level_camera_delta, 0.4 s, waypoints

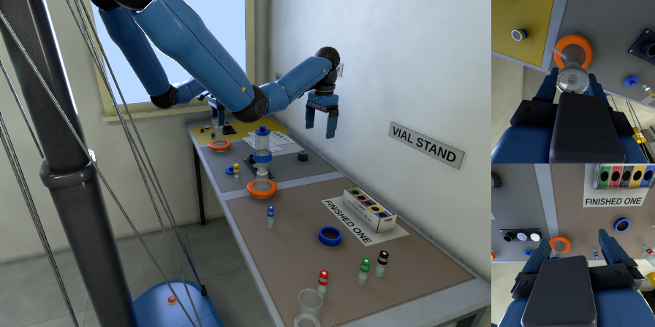R 242 359 944, 0 100 0, 46 0 -89, 94. L -139 470 1368, 0 100 0, 50 0 -87, 56. Base. Camera 1419, -1 46 89, 100 2 0

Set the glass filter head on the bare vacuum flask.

R500500500 L500500499500500500516 B500500500
